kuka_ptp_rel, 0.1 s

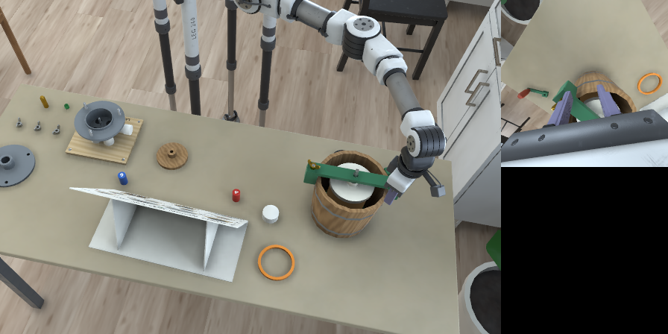R joints -26 96 91 47 85 94 -38, 924 26 232, 0 0 -100, 29 -96 0, 46. Torso joints 675. Base. Camera 1238 -642 1278, -45 31 -84, 51 86 4

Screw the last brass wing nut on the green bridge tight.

PTP_REL {A1 -1.51, A2 0.11, A3 -0.02, A4 3.22, A5 -0.15, A6 -0.16, A7 -4.73}
GRIP(45.9)
